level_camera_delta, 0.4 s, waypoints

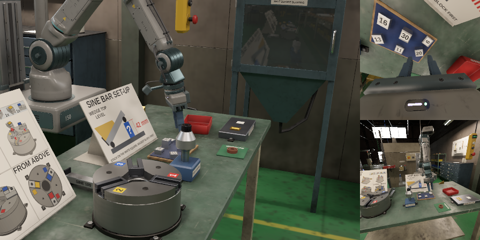R 16 444 1377, 18 98 4, -25 0 97, 37. Base. Camera 519, 1 29 96, 100 -4 0

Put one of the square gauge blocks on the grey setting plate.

R502541498500496499500 B500500500
